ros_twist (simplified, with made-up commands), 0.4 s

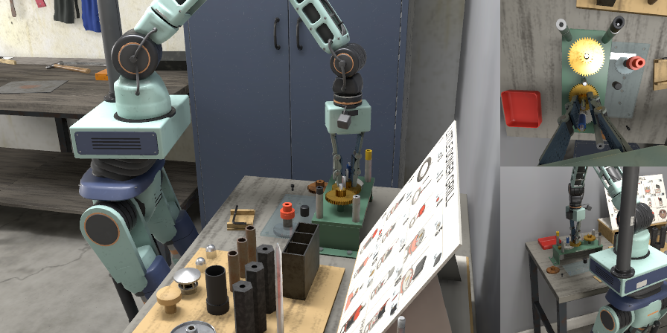R 517 -27 115, 0 0 -100, -99 -16 0, 19. Base. Camera 490 -1288 672, -15 91 -38, 99 14 -5

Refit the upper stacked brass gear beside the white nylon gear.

twist: {linear: {x: 0.000, y: 0.001, z: -0.003}, angular: {x: 0.00, y: 0.00, z: 0.00}}
gripper: {position: 0.036}
cmd_vel: {linear: {x: 0.000, y: 0.000}, angular: {z: 0.000}}
